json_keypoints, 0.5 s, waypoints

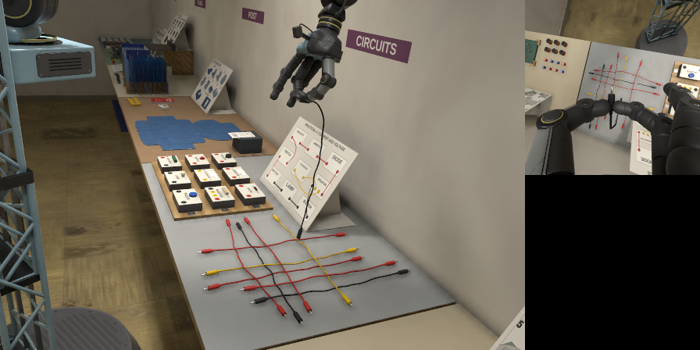R 475 -590 467, -42 -4 -91, 28 94 -17, 4, tips 0 -16 158, 30 94 176, 0 11 161, -30 95 176. Base. Camera -431 -1201 712, 72 58 -39, 65 -75 8
{"arm": {"points": [525.3, -584.7, 575.9, 471.9, -601.0, 469.0, 478.7, -578.6, 464.9], "thumb": [0.0, -16.3, 158.3], "index": [30.3, 93.7, 176.1], "middle": [0.0, 10.8, 161.3], "ring": [-30.3, 94.9, 176.3]}, "base": [0.0, 0.0, 0.000]}

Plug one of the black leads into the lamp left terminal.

{"arm": {"points": [494.0, -541.3, 606.1, 449.8, -563.4, 496.3, 455.3, -544.6, 492.1], "thumb": [0.0, -5.3, 152.3], "index": [30.3, 94.3, 176.0], "middle": [0.0, -5.7, 150.8], "ring": [-30.3, 93.8, 176.3]}}
